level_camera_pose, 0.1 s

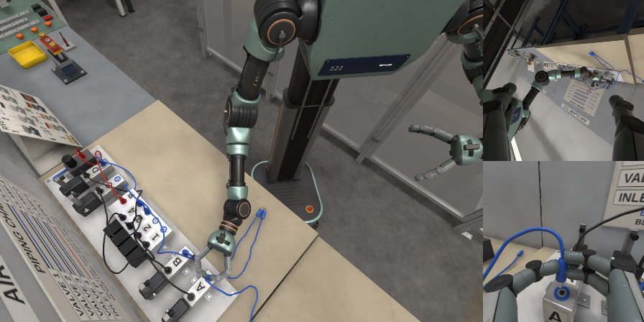R -87 856 96, -39 8 -92, -92 -10 38, 5, tips 0 -14 130, 12 9 132, -12 9 131. L 541 649 420, -93 35 12, 2 36 -93, 126, tips 0 75 145, 12 -74 147, -12 -74 147. Base. Camera 1780, 2 86 51, 100 -2 0
R478714274461508408408490538005t500500500i500500500m500500500 L635662355407535512502536407126t500500500i500500500m500500500 B500500500

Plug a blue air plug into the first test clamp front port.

R478714274461506408408490538000t500515491i500488492m500487493 L635662355407534512501536407126
